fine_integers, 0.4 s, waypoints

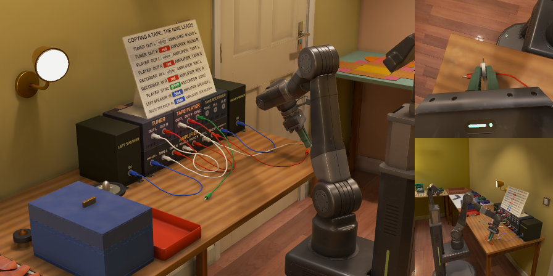R 330 -287 855, -48 -18 -86, -35 94 0, 11. Base. Camera -775 1728 1738, 58 -74 -35, -79 -62 -1
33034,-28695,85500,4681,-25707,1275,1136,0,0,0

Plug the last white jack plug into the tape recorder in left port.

38167,-26887,89816,10595,-24038,2914,36,0,4,0
